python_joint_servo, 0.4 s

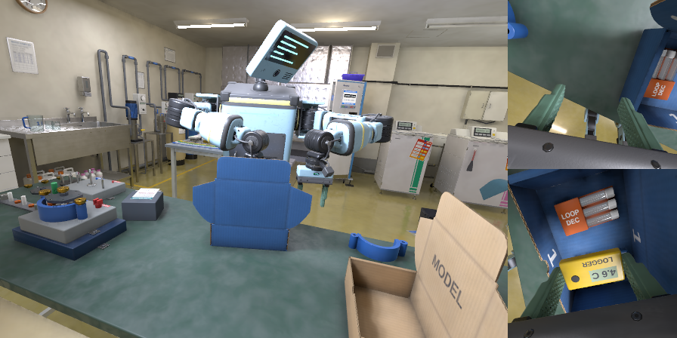R joints 108 8 -103 80 95 -78 -19, 488 5 122, 0 0 -100, 100 0 0, 71. L joints 105 43 -97 104 89 -83 62, 467 202 133, 0 0 -100, 1 -100 0, 68. Torso joints 487. Base. Camera 1237 23 449, -96 -3 -27, -4 100 6
right.servo_j([1.880, 0.145, -1.796, 1.404, 1.658, -1.366, -0.325])
right.gripper.move(0.071)
left.servo_j([1.838, 0.744, -1.699, 1.813, 1.550, -1.451, 1.075])
left.gripper.move(0.068)
torso.move(0.487)
base.move(0.000, 0.000, 0.000)

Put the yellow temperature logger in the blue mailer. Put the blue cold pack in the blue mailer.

right.servo_j([1.851, 0.139, -1.810, 1.392, 1.636, -1.343, -0.326])
right.gripper.move(0.068)
left.servo_j([1.855, 0.773, -1.686, 1.836, 1.557, -1.433, 0.968])
left.gripper.move(0.062)
